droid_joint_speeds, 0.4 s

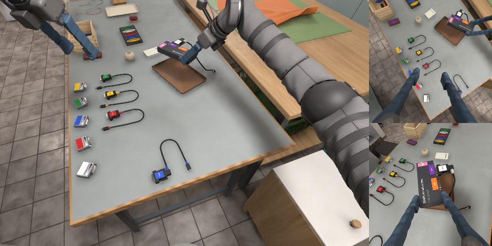R joints 72 8 -55 53 -131 79 -45, 760 36 164, 33 53 -78, 84 -55 -1, 59. L joints 125 63 -108 113 -111 94 6, 534 305 316, 36 -9 -93, -26 -97 0, 60. Camera 95 6 600, 62 5 -79, 7 -100 0

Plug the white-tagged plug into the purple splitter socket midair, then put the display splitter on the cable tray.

[0.00, -0.12, 0.02, -0.30, 0.05, -0.14, -0.12, 0.61, 0.00, 0.00, 0.00, 0.00, 0.00, 0.00, 0.00, 0.51]
